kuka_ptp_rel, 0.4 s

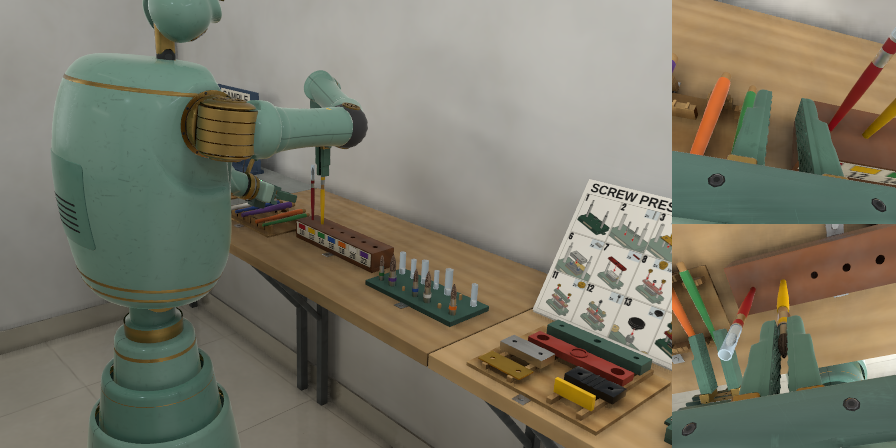R joints 90 -4 -78 67 119 -122 -70, 508 61 194, 1 0 -100, 1 -100 0, 8. L joints 59 45 -98 128 10 -104 -49, 471 164 106, 93 1 -37, 1 -100 0, 21. Torso joints 324. Base. Camera -523 -1304 647, 58 74 -33, 79 -62 1

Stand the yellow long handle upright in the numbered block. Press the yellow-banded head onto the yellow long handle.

R: PTP_REL {A1 -0.59, A2 -0.10, A3 -0.09, A4 -0.11, A5 -0.81, A6 0.47, A7 -0.34}
R: GRIP(0.0)
